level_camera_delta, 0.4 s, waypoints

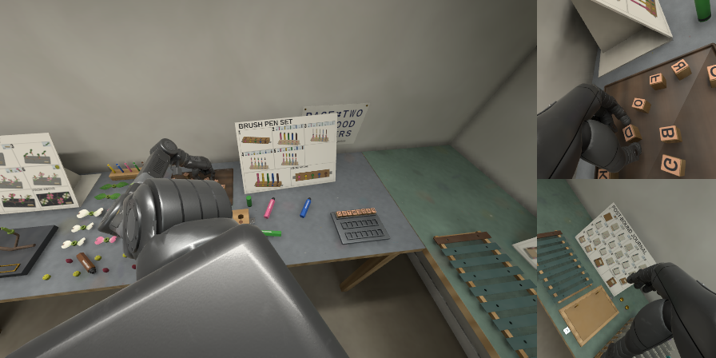R 605 189 -172, 0 100 0, 84 0 55, 96, tips 15 -12 123, 21 106 124, 4 106 125, -13 107 122, -28 104 102. L -279 644 569, 0 100 0, -89 0 -46, 15, tips 15 -26 124, 15 -68 125, 6 -43 74, -10 -40 66, -21 -39 60. Base. Head 57 48. Camera 670, 0 75 66, 100 0 0

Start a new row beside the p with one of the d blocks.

L500500501500499500493t500495500i500505500m500499500r500500500l500500500 B500500500
